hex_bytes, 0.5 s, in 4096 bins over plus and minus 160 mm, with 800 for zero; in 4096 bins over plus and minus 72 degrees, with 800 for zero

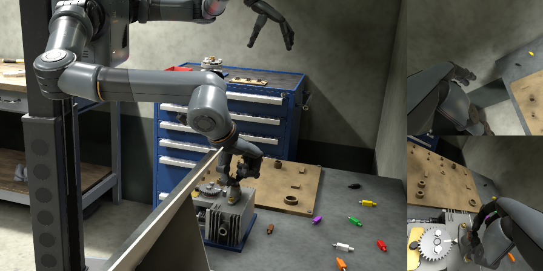R 94 414 905, 2 100 4, 80 -4 60, 2, tips 17 32 107, 25 59 108, 6 44 69, -13 40 62. L 213 161 1392, 0 100 0, -100 0 9, 96, tips 17 13 122, 29 -106 123, 6 -107 125, -18 -107 121. Base. Camera 522, 1 32 95, 100 -4 0

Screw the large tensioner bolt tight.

7FB7E88047EB7D5D2CFF07FD8137FE7F47E37F08008017C37FF80E7D0800800800800800800000800800800800800800800800800800800800800800800
